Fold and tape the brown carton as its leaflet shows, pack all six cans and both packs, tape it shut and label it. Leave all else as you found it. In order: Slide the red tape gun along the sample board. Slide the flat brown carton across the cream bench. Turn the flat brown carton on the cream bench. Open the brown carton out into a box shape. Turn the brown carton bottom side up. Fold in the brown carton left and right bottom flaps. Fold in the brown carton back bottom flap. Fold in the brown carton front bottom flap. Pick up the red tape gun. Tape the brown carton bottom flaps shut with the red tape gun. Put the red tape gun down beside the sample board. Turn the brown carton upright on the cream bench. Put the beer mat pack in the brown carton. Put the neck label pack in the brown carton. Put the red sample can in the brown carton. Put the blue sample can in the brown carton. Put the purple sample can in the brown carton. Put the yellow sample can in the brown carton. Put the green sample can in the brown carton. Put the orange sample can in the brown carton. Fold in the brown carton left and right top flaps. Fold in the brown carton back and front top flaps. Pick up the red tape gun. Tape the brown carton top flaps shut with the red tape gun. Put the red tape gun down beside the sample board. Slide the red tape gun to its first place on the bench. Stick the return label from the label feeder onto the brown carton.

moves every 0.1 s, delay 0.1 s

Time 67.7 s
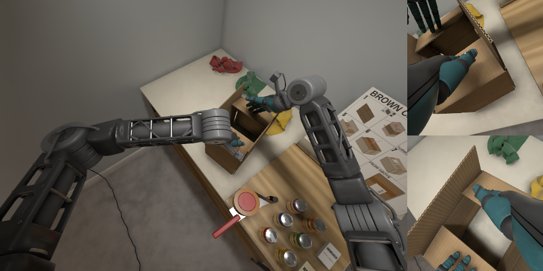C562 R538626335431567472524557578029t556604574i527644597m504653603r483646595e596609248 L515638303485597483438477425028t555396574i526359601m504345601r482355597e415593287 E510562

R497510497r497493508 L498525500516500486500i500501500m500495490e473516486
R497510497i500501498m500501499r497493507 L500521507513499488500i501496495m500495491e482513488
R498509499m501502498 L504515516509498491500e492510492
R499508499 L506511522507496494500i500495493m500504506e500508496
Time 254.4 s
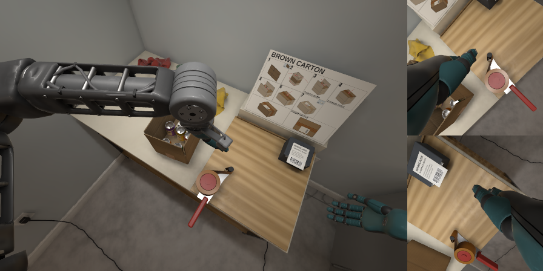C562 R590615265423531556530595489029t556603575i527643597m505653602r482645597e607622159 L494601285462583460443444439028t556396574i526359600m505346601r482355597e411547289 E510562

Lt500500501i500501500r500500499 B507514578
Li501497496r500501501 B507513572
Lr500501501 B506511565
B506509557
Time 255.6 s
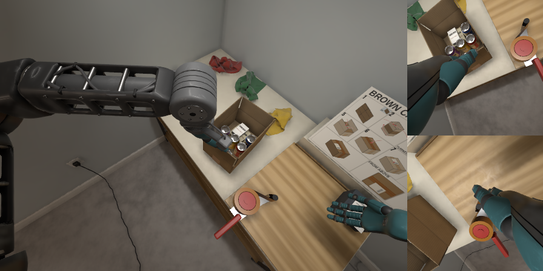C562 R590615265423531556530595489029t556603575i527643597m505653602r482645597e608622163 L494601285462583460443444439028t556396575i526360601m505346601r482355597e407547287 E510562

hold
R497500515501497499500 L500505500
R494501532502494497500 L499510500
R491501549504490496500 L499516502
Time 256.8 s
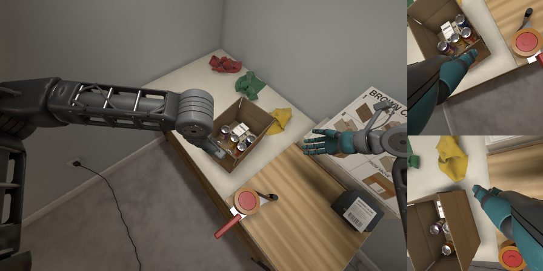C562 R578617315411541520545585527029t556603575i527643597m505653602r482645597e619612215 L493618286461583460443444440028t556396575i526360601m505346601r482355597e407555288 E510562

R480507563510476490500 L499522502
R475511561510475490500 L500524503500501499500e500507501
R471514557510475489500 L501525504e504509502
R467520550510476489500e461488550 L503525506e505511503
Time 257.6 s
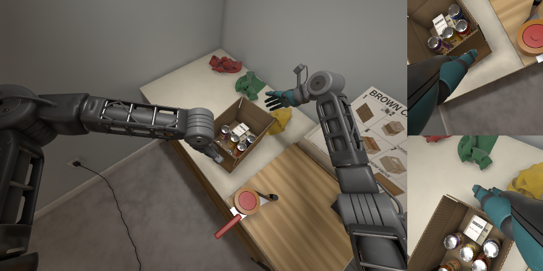C562 R556634351426564479532561572029t556603575i527643597m505653602r482645597e593604253 L496638291461583460442444441028t556396575i526360601m505346602r482355597e412564290 E510562

R488514504 L505509506501501500500
R496504500501499499500
hold
hold
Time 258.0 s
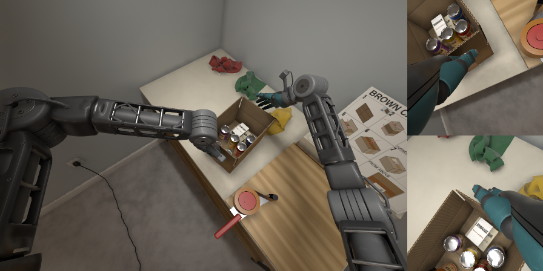C562 R553637352428566477530559575029t556603575i527643597m505653602r482645597e591605254 L497640293461583461442444441028t556396575i526360601m505346601r482355597e413565291 E510562

hold
R495500495 L505500505
R489501489 L511500512
R483502483 L517502517
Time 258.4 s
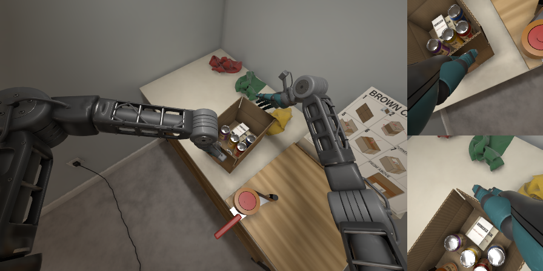C562 R551637350428566477530559575029t556603575i527643597m505653602r482645597e592607253 L499640295461583461442444441028t556396575i526360601m505347603r482355597e415566291 E510562

R480503480 L520504520
R479506479r500500501 L521507520
R480510480i500501500r500499502 L520511520m500496495
R481516481 L518516518501500499500m500495495e521507502
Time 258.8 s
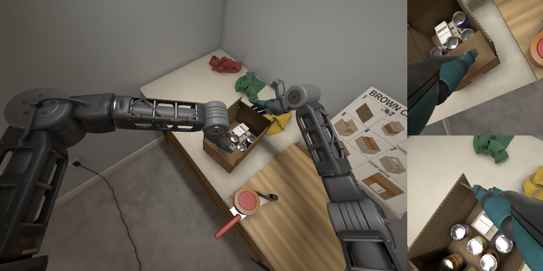C562 R543639342429567478531558576031t556603575i527644596m505655599r483649592e593613247 L507643303461583460442444441024t556396575i526360601m504355610r482355597e424568293 E510562

R483520483i500499501m499499502r500496504 L515520515503500497500
R487520487i500499501r499496505 L509524510507500493500m500490490
R491517491m499498503r499495506 L503527504511500489500m500489488
R493514494r499495506 L498528500514501486500
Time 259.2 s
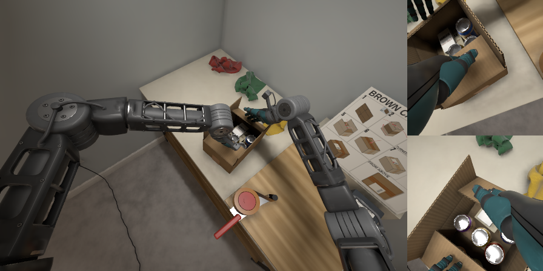C562 R538646337429567478531557576030t556603575i527644597m505654601r483648594e593617243 L511653308470591470437458435028t556396575i526360601m505346601r482355597e425572293 E510562

R495512496r499493508 L497528497516501484500m499493491
R496510497m499499502r499493508 L496529495517500483500
R497510497r499493508 L496528495516500482500m500497496
R497510497m499499501r499492508 L498525499514500484500m500498497
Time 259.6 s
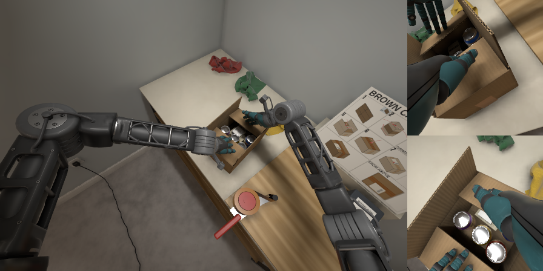C562 R538649336429567478531557576030t556603575i527644597m504653602r483646595e593618242 L511663308490599490431486429031t556396575i526359601m504341595r482355597e414580290 E510562

R497510497m500500499 L501520506512500487500m500499499e486523491
R498509498r498493507 L505515515509499491500i500497496m500503505e496516495
R499509499r498494506 L508510522507498493500i500497495m500506508
R499509499r498494506 L510507526505497495500i500497495
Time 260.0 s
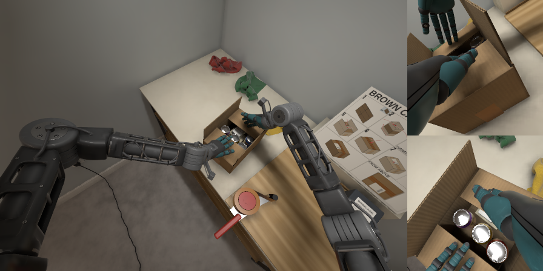C562 R537651336429567478531557576030t556603575i527644597m504653602r483642600e593619241 L514669314505600505431507428030t556396575i527358599m504343598r482355597e410587287 E510562

R499508498r498495505 L511506526505497495500i500497495m500503504
R499507499r497497503 L511505527505498496500i500498495m500501501
R499506499r497499501 L511504527505498496500e512507501
R499504499 L511502528504499496500i499499497
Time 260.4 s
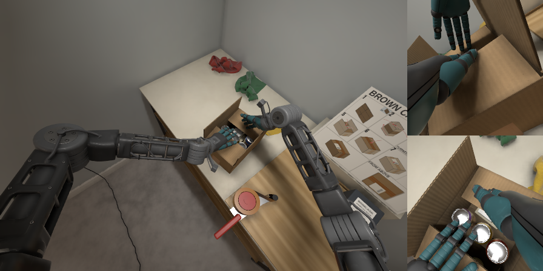C562 R537653336429567478530558576030t556603575i527644597m504653602r483640603e592619241 L518671325511599512434516427030t556396574i527356595m504347602r482355597e414591287 E510562

Rr497501500 L512501528504499496500t499500500i500500501
Rr497501499 L513501526504500496500
Rr497501499 L515502524504500497500t499500500
Rr497502498 L515503520503500498500
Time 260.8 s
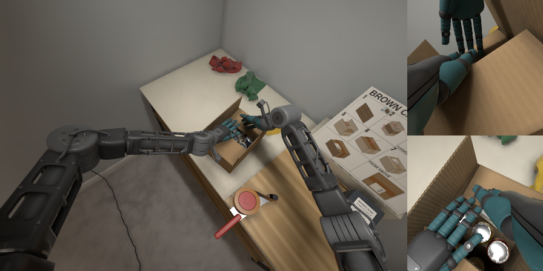C562 R537653336429566478530558576030t556603575i527644597m504653602r482641602e592620241 L525671338516597518435524428030t555396574i527356596m504347602r482355597e420594287 E510562

L513503516503500498500t499499500
Rr498502497 L508507509503500497500t501500500
Rr498504495 L504510504503500497500t499500500e504513495
Rr497505494 L502516502504500496500t499500500e502518492
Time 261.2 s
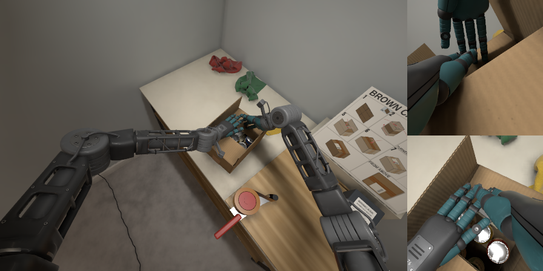C562 R537653336429566478530558575032t556603575i526647592m504653602r483640603e592620241 L528674342520595522436530429029t554396574i528356597m504347602r482355597e424598286 E510562

Rm500500501r497506493 L501519501505500496500i499500500
Rr497506493 L500523499505499496500
Ri501495506r497505493 L501522499505500495500t501500500i499501501
Ri501495505r498504493 L502519500505500495500t502500500i499500500
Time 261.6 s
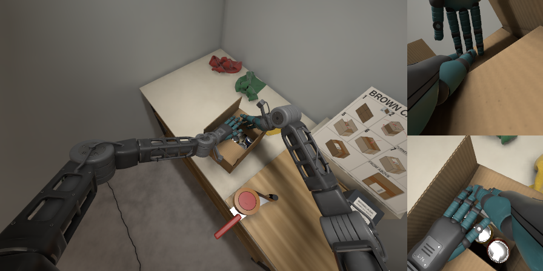C562 R537653336429566477530558575030t556603575i527643597m504653602r482644599e592620241 L529681343526592529439539431029t554396574i527357597m504347602r482355597e424608281 E510562

Ri500499501m500500499r498504493 L500516499505500496500t501500500
Ri500501499m500501499r498504493 L499510499t501500500i500500499
Rm500500499r497504493 Lt499500500i501500500
Rr498504492
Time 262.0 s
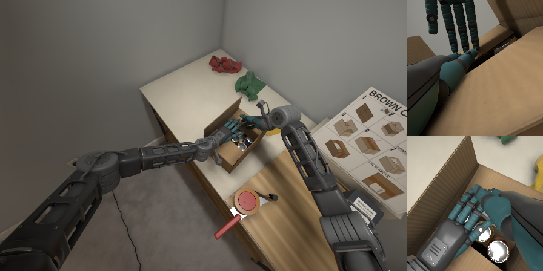C562 R537654336429566477530558575030t556603575i527643597m504653602r482644599e592620241 L529683343527591531439541432029t555396574i527357597m504345600r482355597e425613278 E510562

Lt501500500
R501500500r498505491 L499505499m500502502
R501489500r498503493 L499506499m500502503
R502475500r498502495 L499507499
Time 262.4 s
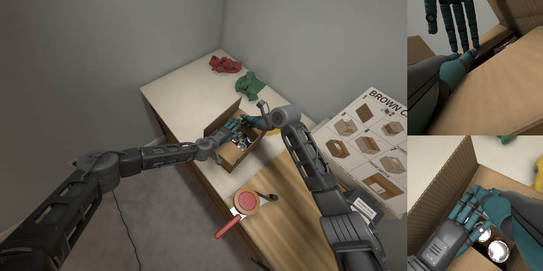C562 R537651335429566477530558575030t556603575i527643597m504653602r480648590e592619241 L529683343527591531439541432030t556396574i527356597m504345600r482355597e425612278 E510562

R503463497501498499500r501499502 L499508499m500503504
R505461491502495498500r502498506 L499509499
R511465481505489495500
R518474471508483492500 L499510499
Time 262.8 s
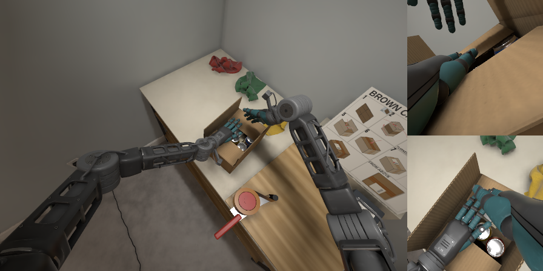C562 R539638332433569475527555579030t556603575i527643597m504653602r482647594e597616242 L529684343527591531439541432030t556396574i527356596m504345600r482355597e425612278 E510562

R523482461511478490500r500498503 Lt499500501m500504504
R525488456512474488500e536491471
R525493454512473487500
R525499454512473487500 Lt501500500i499501501m500505505
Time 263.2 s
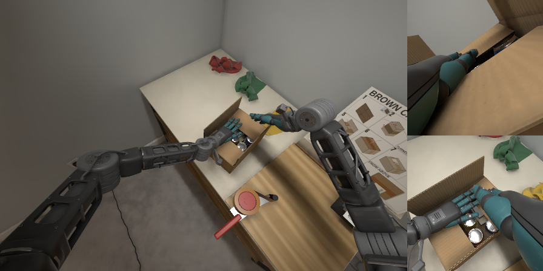C562 R550632315455584469505537593030t556603575i527643597m504653602r482645597e611612231 L529684343526591531439541432031t556396575i527356596m504345599r482355597e425612279 E510562

R524506454513473488500 L499509499m500505506
R523511455513473488500 Lr500501501
R521515459512473488500
R518518466512473487500 Lt499500500m500506507
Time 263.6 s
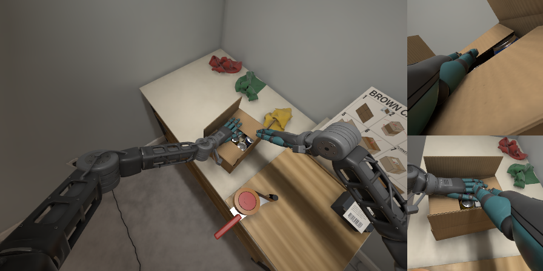C562 R561637296486596476470519593030t556603575i527643597m504653602r482645597e623607213 L529683343527591531439541432031t557397575i527356596m504345600r482355597e425612279 E510562

R513522478512475488500 Lt498499500
R508523490511477489500 Lm500507507r500501501
R500519502508483492500 Li500501502
R493514510505489495500 Lm500507507r500501502
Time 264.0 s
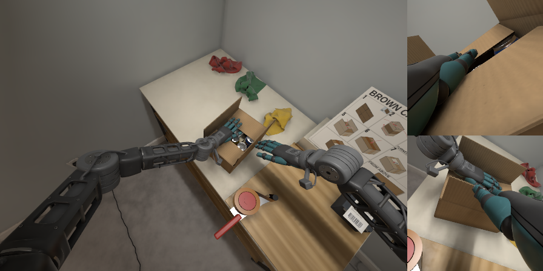C562 R564645294505599489447512584030t556603575i527643597m504653602r482645597e626604205 L529683343527591531439541432030t555396575i526356597m504346600r482356597e425612278 E510562

R487511515502495498500 Lt501500500m500507508
R484510515501498499500 Li500503503r500500501
R484512515 Li500504504
R484517514 Li500503503
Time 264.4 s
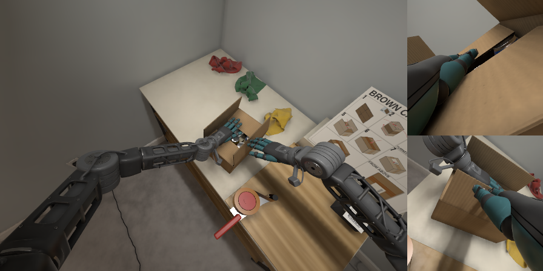C562 R559649299507599491444511582029t556603575i527643597m503652603r482645597e622610211 L529683343527591532439542432029t556396574i526357598m504346601r482355598e425613278 E510562

R485522512m502502499 Li500500499r500498498
R487524510 Lt499500499
R489524508
R491521506m501499501 Lm500507508
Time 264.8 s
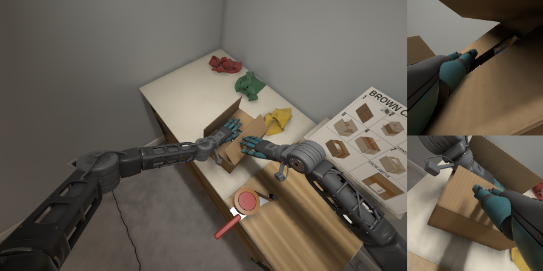C562 R554657304506599492444510582031t556603575i527643597m504656599r482645597e616615215 L529683343527591531439541432029t554396574i527357597m505346601r482355597e425613278 E510562

R495514503m501498502 Lt502501500m500508508
Rm501498503 Lt504501500
Rm501498503 Lt504501500m499508508
Rm501498501
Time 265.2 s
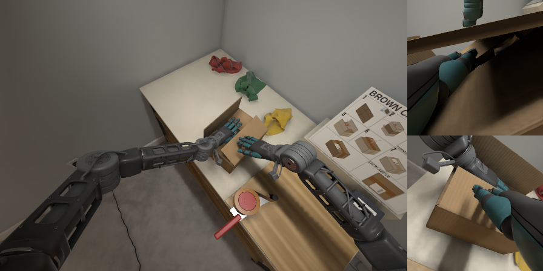C562 R553660306506600492444510582031t556603575i527643597m504656600r482645597e615617216 L529683343527591532439541432030t558397574i527357597m505346601r482355597e425613278 E510562

Rm501497503 L498509498t499500501
R500504498m501497503 L496503497500500499500
R500506497m501497503 L494496496
R499508497m501498501 L491486495499499500500t498499500m500508509e487488506
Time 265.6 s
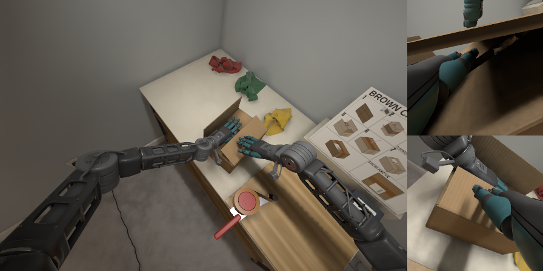C562 R553660306506600493444509582030t556603575i527643597m505654601r482645597e615617216 L528682343527591532439542432029t557397575i526357597m504348604r482355597e424612278 E510562

R499508497m500496503 L488480493497499501500t498499500i500499500m500506506
R500508497m501498501 L486477490496499503500t497499500m500504504
R501509497m501496502 L485478487495500504500t499500500m500504504
R501510497m501499500 L487476487494500505500m500496496
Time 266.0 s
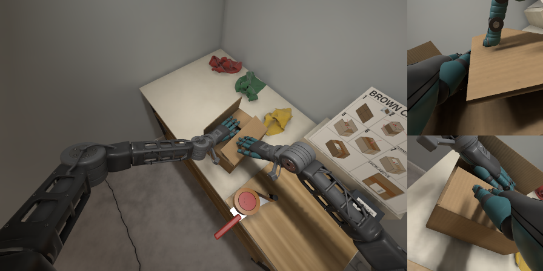C562 R553661306506600493444509583031t556603575i527643597m504656599r482645597e615617216 L523674339523593528439536430026t553396576i527356597m504354610r482355597e416604282 E510562

R500511498m502498500 L489472488494500505500t503500499m500493493
R500511499m502498501 L489470490493500506500i500500499m500493493e490463512
R500513498m501496503 L490467490492500507500
R500514498m501495506 L492463492490500509500i500501500
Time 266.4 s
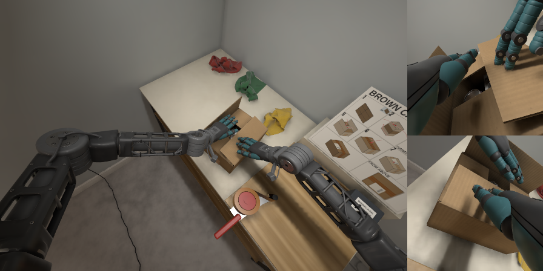C562 R553664306506600493444509582033t556603575i527644596m505659593r482645597e614618215 L519662334516597519437525427029t556396575i527356597m504347602r482355597e412590287 E510562

R500516498m501493508 L493462492490500509500
R501515497m501493509 L495465493491500508500m500500499
R501514497i499499501m501493509r501500501 L495473494492500507500i500499500e502471505
Rm500493509 L498484496e505480504
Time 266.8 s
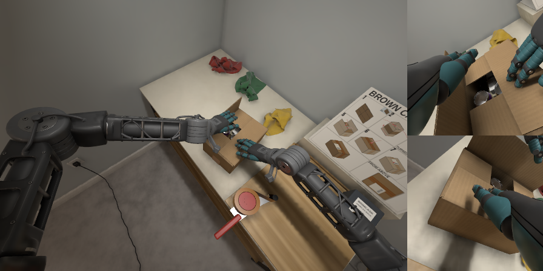C562 R553668306505600494444508582032t556603575i527644595m505657595r482646596e613619215 L516648330504600505435507425029t556396575i527356596m504347602r482355597e412576290 E510562

R501508496i499498502m500492510 L500494498498500502500e503490502
Rr500497503 Le500500500
Rm500492511r500496504
Ri499498503m500491511r501497503
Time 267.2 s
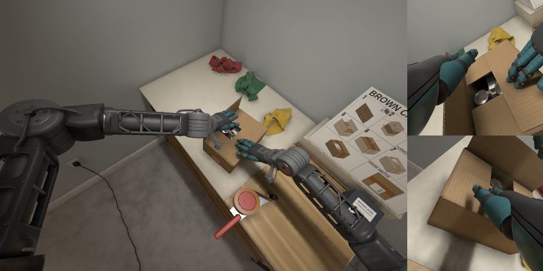C562 R552668306505600495444507582032t556603575i527644596m505657597r482645597e614619214 L516647330503600504434506425030t556396575i527356597m504347601r482355597e412574290 E510562

Rm500491511r501499501
Rm499491511r501499501
hold
Ri499499501m499490512 L500501499
Rm499488514
Rm499487515
Ri500498502
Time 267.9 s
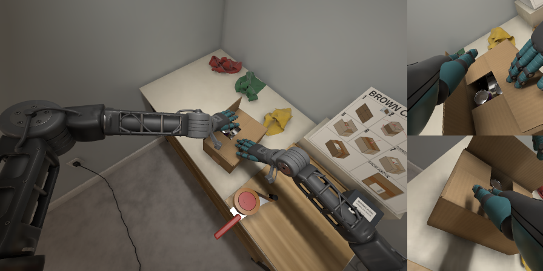C562 R552668306505600495444507582032t556603575i526643597m504657598r483645597e614619214 L516647330503600504434506425030t556396575i527356597m504347601r482355597e412574290 E510562

Rm499488513r500499501
Ri500499501m499487514 L496499504499504501500
Rr499500500 L489496512499512502500
Rm499487513 L482493521499519503500e494477500
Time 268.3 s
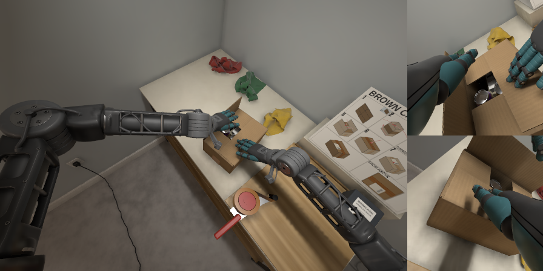C562 R552668306505600495444506582031t556603575i526642598m504656599r483644598e614619214 L515647331503600504431504427030t556396575i527356597m504347601r482355597e411572290 E510562

L478491525498522504500
Ri501500500m500487513 L479489526498522504500
Rm500485515 L479490526498523504500
Ri501501499m500484515 L479492525498524505500
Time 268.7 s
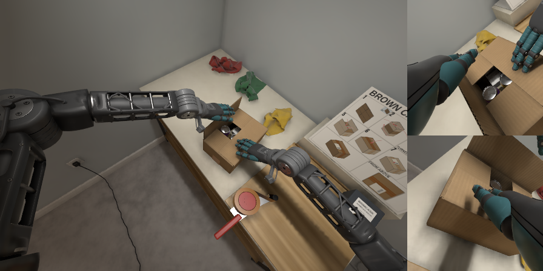C562 R552668306505600495444506582031t556603575i527643598m504656599r482644598e614619214 L505642342497600501411498455030t556396575i527356597m504347601r482355597e410566290 E510562

Rm500483516 L478492526498525505500e504523500
L476491528498527505500e513527502
Rm500483516 L474495529498528505500e523520504
L479503523498524504500
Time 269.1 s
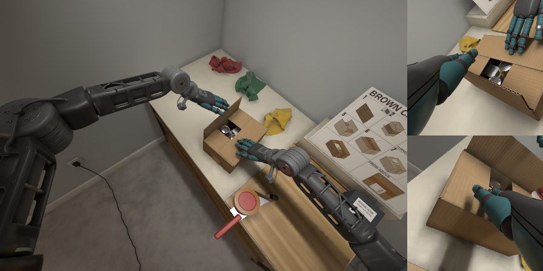C562 R552668307505600495444506582031t556603575i527643597m504655600r482644598e614619214 L497639352492600500401492486030t556396575i527356597m504347601r482355597e415575291 E510562

Rm499482516 L487514515499517503500
Rm499482517 L497521503500509503500
L505521494500504502500
Rm499482517 L512516487
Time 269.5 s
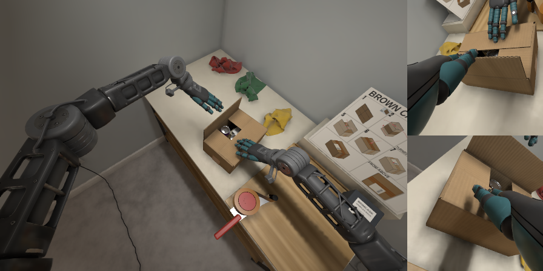C562 R552668307504600496444506582030t556603575i527643597m504654600r482644598e614619214 L493646357488599501401488507030t556396575i526356597m504347601r482355597e422580291 E510562

L515513484i501499499
Rm499481517 L516516482i500500499
L516520482
L516524482i499502502e504506499
